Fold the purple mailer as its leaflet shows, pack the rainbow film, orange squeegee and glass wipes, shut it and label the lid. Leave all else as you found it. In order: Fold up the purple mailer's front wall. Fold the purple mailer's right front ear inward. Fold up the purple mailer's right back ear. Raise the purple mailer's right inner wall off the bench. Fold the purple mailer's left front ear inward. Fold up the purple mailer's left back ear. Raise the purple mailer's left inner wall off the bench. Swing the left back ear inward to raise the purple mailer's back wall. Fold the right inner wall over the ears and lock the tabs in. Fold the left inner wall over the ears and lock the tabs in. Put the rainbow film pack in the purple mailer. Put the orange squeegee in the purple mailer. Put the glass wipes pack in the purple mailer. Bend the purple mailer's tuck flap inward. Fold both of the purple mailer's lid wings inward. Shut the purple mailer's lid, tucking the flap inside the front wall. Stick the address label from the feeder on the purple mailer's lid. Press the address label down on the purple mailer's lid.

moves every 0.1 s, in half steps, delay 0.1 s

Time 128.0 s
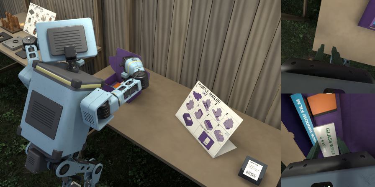C539 R494819656500600499557501582055e514751583 L399797660500600500583500444025e322740664

R501564502e492532503
R503546501
R502528499
R500514500
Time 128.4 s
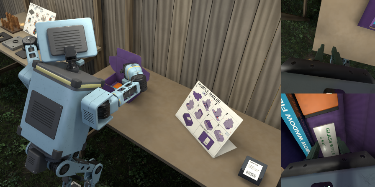C539 R495833656500600499557500582055e512758585 L399797660500600500583500444025e322740664

hold
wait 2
R501500502
hold
hold
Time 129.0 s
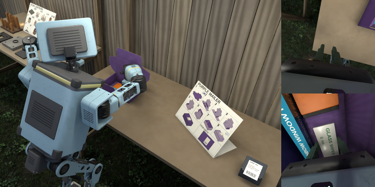C539 R495834656500600499557500582055e512759585 L399797660500600500583500444025e322740664

hold
R500500500500500500510 L531480517502520487519
R499496498500500500508 L564460534504540473500
R499472498 L576452540505546471500
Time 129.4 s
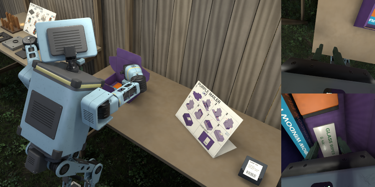C539 R495834656500600499557500582064e512759585 L404794663507600501577495436040e323740664

R499442498 L576452538505546471500
R497416497 L574452539504548469500
R496404493e513444489 L574452539506548468500e520496510
R496404487507500502500e525440475 L575454541506546468500e528496510
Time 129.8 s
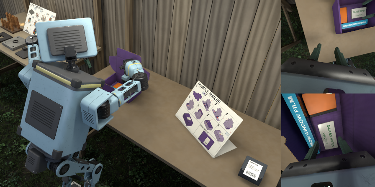C539 R494820656500600500557500582063e514753583 L420783671529596497547483413044e327739666

R497412478515500501496 L574454539504546469500e535500511
R499428465528498501500 L571456536505544471500
R498446454537498503496 L566458535506542473500
R511452452535500510496 L568458534506544473500
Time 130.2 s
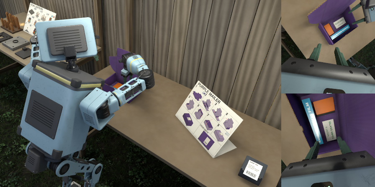C539 R494802650500599516556487582057e523741574 L436773680547587487511480403044e335739669

R532450458529498518496 L573456537505546471500
R559448470516496524496 L574454539504546469500
R580446480504496530496 L574454539506546468500
R587444488498496532496 L570458538505542471500
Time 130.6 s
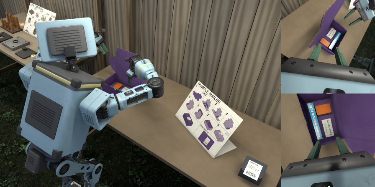C539 R503791642486593533557481580049e536741554 L451763688559576471473485405044e350742672

R585446489497496530496e511502471 L562464534504538475500
R583450491497496530497 L549470528506530479500
R585452495500496532500 L535476518503522484500
R578466508502496531500 L521486512501512491500
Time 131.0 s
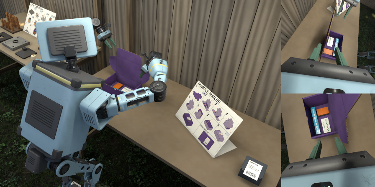C539 R522779639463588531558496581044e539742547 L464755694562566457447495415044e372742670

R569488530508496529500 L509494508501504496500
R552510542510498524500
R532518540509500516500
R516516528507502508500
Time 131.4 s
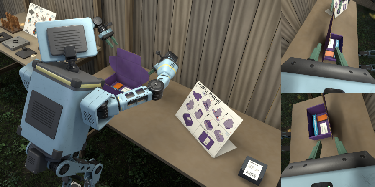C539 R535778645445576534556503583044e536747555 L466754695562564455443497418044e379741669

hold
hold
hold
hold
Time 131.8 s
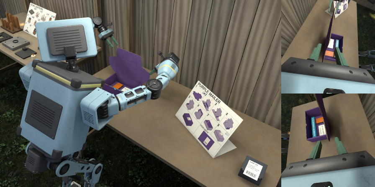C539 R536779648444574536556503582044e534749560 L466754695562564455444497417044e378741669

R485522511500502500486 L518520485502502499486
R469542521500502500476 L535538473503502501476
R465546522e499518503 L539544472e508516499
R472536518500502500500e500510500 L532536477
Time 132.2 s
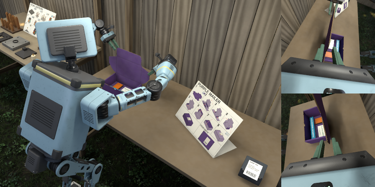C539 R532785651444575536557503582020e534751560 L471759692562565455443498418021e379743669

R480526511 L523524482
R488516508500500500480 L515514489500500500480
R493508504 L507506496
hold
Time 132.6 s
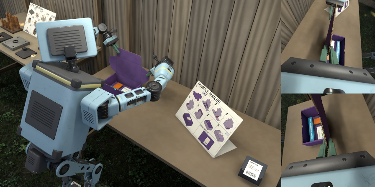C539 R528790653444575536557503582003e534753560 L475764689562565455443498418003e381746669

L501502497
L501502497503500497500
R501504502 L498504494517500488500
L494504489532502477500
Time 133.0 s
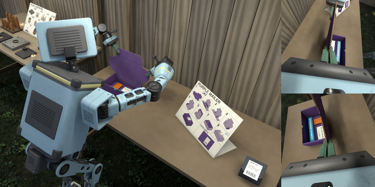C539 R528790653444575537557503582002e534753560 L475764688563565458443501418002e380746669

R498506501 L492506488541502472500
L491510486547502465500e414522514
R501506502 L491512484556502460500
L489516485561502456500
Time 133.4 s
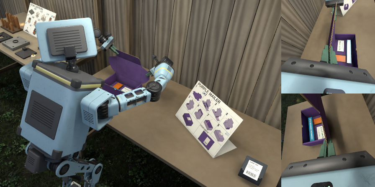C539 R528790653445575537557502582002e534753560 L473765685577560478448540424002e363750672

L491518486563502456500
L492520488561504456500e432534493
L492522490560504459500e446536490
L494522489558502460500e462564487
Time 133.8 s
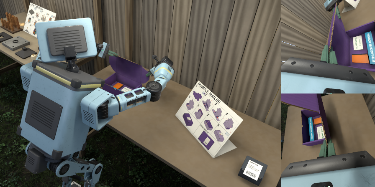C539 R528790653445575537557502582002e534753560 L471768682593536501469583454002e345757672

L497524491557502462500e475590483
L497524492557504462500e487604475
L501526496560504459500
L503526497562504458500
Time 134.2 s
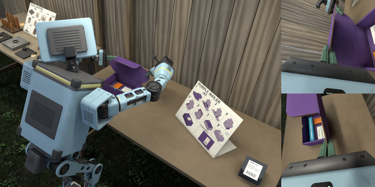C539 R528790653445575537557502582003e534753560 L470772681599504510497600496002e339776667

L504526499564502458500
L506524500559502461500
L507518502547502470500
hold
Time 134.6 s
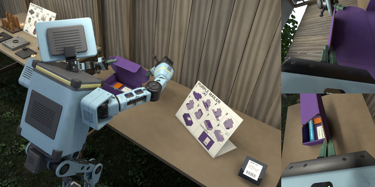C539 R528790653445575537557502582003e534753560 L470777682595470504526588539002e343795660

L501494496482502515500
L500482494449502536500
L498476494435502545500
L499478498437502544500
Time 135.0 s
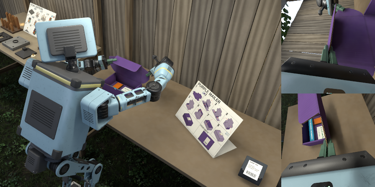C539 R528790653444574537557502582003e534753560 L470775681598485509513597520002e342792661

L500482500449502536500e491396537
L496484501459500528528e494410525
L477480501460500526500e480408515
L458470506463500527500e466418505
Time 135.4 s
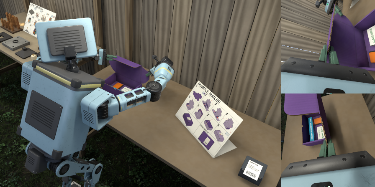C539 R528790653444574537557502582002e534754560 L469771681598515508486597481016e339771669

L442474517459498530500e465448497
L435484528456498533514
L435498547452498539500
L438510561447496545500
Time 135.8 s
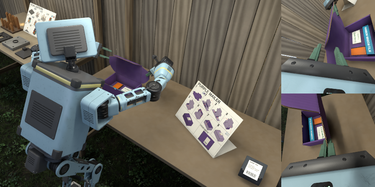C539 R528790653444574537558502582002e533753560 L456767686592540501465581452044e332758669

L452522564444496548500
L466526562444496548500
L485530549449496544500e583472517
L506532536458496539500
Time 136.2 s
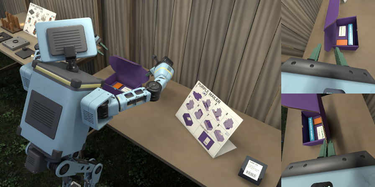C539 R528790653444574537558502582002e534753560 L446771699573565481446539426044e339753671

L516530528463496535500
L516526524468498532500
L513522521475498525500
L508516512486498515500
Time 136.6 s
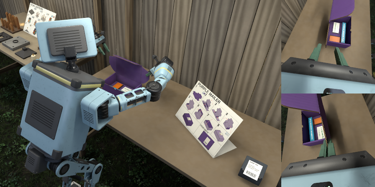C539 R528790653444574537558503582002e534754560 L449776705556574463441504419044e361749672

L504506505496498506500
hold
hold
hold
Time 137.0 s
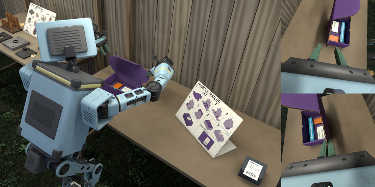C539 R528790653444574537558502582002e534754561 L449778706553575460442498419044e369748671

hold
hold
L501502502
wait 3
L518522490498498501486
L534544480498498501476
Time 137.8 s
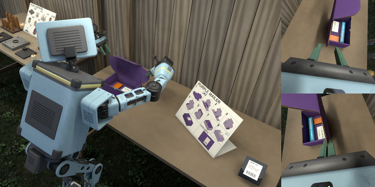C539 R528790653444574537558502582002e534754560 L450778706554575460442498418044e369748671

L535548478
L530538482
L521528487
L514518491500500500480
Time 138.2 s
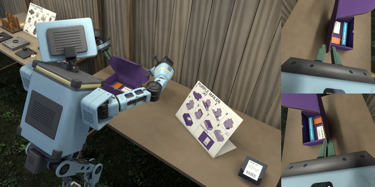C539 R528790653444574537558503582002e534754560 L457787702554574460443497418020e371753671

L505510496
L502504499
hold
R499506498500504500500 L500502500500496500500e488490502
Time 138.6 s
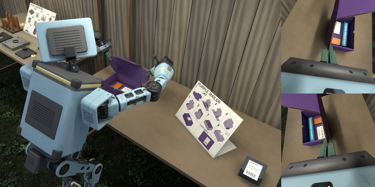C539 R528790653444574537558502582002e534754561 L458789701554574460443497418002e372755671

R496506495498518501500 L498502494503480501500e452492508
R491506492497534499500 L496504487503464501500
R488506489497546499500 L494504481503454501500
R483506487497554499500 L494504477503448501500
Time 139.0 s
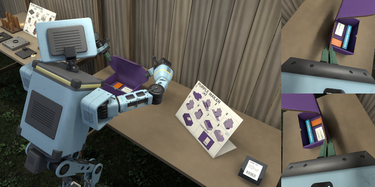C539 R527790652452575546571502570002e537753554 L457789699560575472460498409002e362754672

R479506488497558499500e520474441 L496504474501444502500
R478508490496558499500e512462454 L498504475501444502500
R479508492496554499500e504450473 L501504477501448502500
R479508494496552499500e499454490 L503504478500452500500
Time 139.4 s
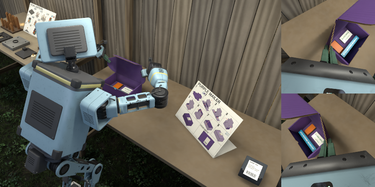C539 R523790649476575562594501535003e542748540 L456789694566575499501499400002e347750672

R480508496496550499500e498468501 L506504479500452500500
R478510497496550499500e496496514 L508504479503452501500e511498501
R477510499496552501500e494510527 L510504478503450501500e525522504
R475510500498556501500 L511504477502446499500e542522505
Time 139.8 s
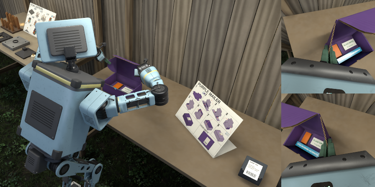C539 R518790648501575567600500498003e542742539 L456789689561575525538500407002e345746671

R473512502502556499500 L513506477503444497500e550510504
R475514500506554498500 L513508477506446494500e562506503
R474518498511550494500 L511512475509452491500e561510501
R477522493516542492500 L506516475516460486500e552516499
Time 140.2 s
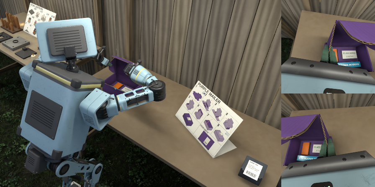C539 R512790648531570564591499458003e539742548 L458790683549571551572501431002e355749672

R479528488523530488500 L498522475523472480500e535526499
R482532483528518484500 L492526477527484479500
R485536480532510481500 L489528478530492477500
R487538481533504479500 L487530481532496477500
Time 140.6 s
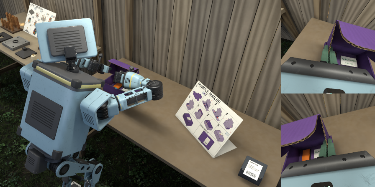C539 R507795645550550570581500442003e536748557 L457795677547551572584500445002e363754672

R487540481533502479500 L487534481534500476500
R489540480533502479500e487556517 L487534481534500476500e509554489
R491542484535502478500e481556519 L491534484534500476500e515550489
R494538487531502479500 L494532487530500477500e517546488
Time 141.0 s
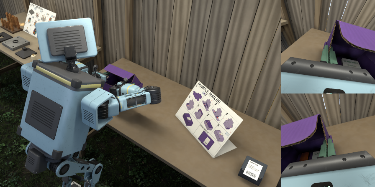C539 R504802641557521579581502441003e534760560 L455802673554521582584499445002e365767671

R494530489522502484500e486550509 L494524489523500482500e513538489
R497518492514502491500e493538498 L497512492515502489500
R499510496 L499504496
hold
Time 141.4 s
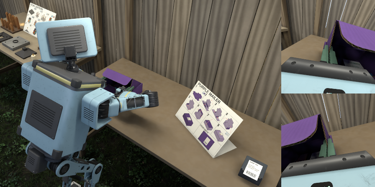C539 R503807639558502581581502442002e531770562 L454807672555502584584499445002e368774669

hold
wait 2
L499496498
hold
hold
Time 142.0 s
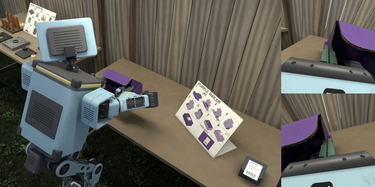C539 R503807639558502581581503441002e530771562 L453807671555502584584499445002e368775669

hold
L500498500499500498513
hold
hold
hold
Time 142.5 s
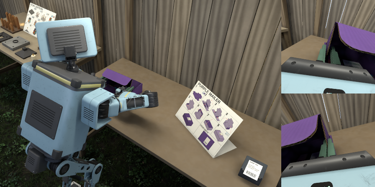C539 R503807639558502581581502441002e530771562 L453806671555502584584498445015e368775669

L492502488
L475500464
L462496449501498504500
L456488462500492513500
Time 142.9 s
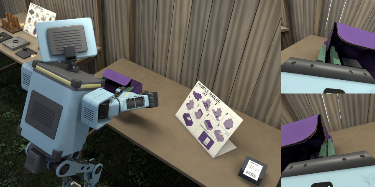C539 R503807639558502581581502442002e530771562 L450806666555502584584498445015e367776668

L458476489496488527500
L470458518492490547500
L486446534489498563500
L500438532487508568500e478400518
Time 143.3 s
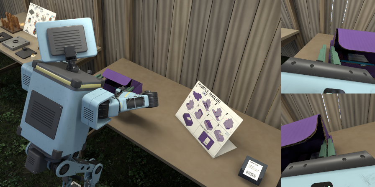C539 R503807639558502581581502442002e530771562 L442799666547519586584520450015e364772670

L511436520484518566500e481392513
L522438501483530564500
L530444488483540564518
L536450475485550562500
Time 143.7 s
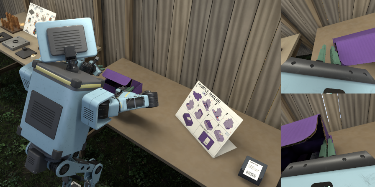C539 R503807639558501581581502442002e530771562 L445785668544550575556549434015e360750672

L544454467485554558534
L557464456489552554500
L571476447492548551517
L584490436495544548500e606462471
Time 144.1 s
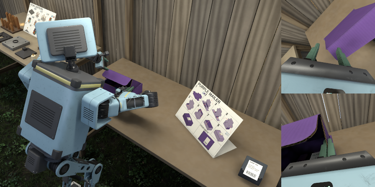C539 R503807639559501581581502441002e530771562 L456776660542575552503555417062e364735670

L594500429496542544500e621466458
L597506430498540539500
L589512439499534536500
L565526466500524525500
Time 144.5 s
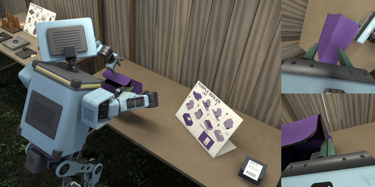C539 R503807639558501581581502442002e530771562 L476776645529588538461547421064e389728662

R502502499498500501513 L540542495499512511500
L521542512499504503500
R497500497501500502500 L511532513500502500500
R481496475e500524487 L504518507
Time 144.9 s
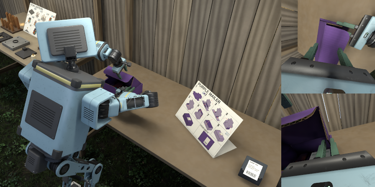C539 R503808639558502581581502442015e531771561 L485783644524591535450542424064e401732656

R467496452498500501500e503544472
R473496444489492499500e515528455
R488494451480482496500e532490443
R515492468468468494500e550436422
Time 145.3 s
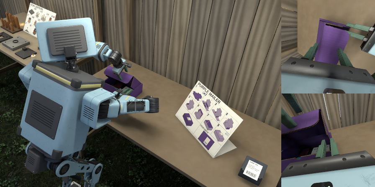C539 R498807629555506583584499445015e532777556 L485785644525590535450543425064e401733657

R537492484456458494500
R545492489451456493500
R542494492452456495500
R538496494452458495500
